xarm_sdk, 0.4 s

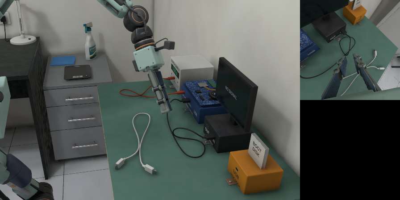R 572 -132 111, 19 -52 -84, -56 -76 34, 24. Base. Camera 272 -929 587, 26 84 -47, 96 -30 1
arm.set_servo_cartesian([571.6, -132.1, 111.0, 157.6, -25.3, -26.3])
arm.set_gripper_position(151)
base.move(0.0, 0.0, 0.0)

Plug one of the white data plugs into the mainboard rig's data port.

arm.set_servo_cartesian([523.4, -213.1, 95.0, 147.9, -24.5, -34.6])
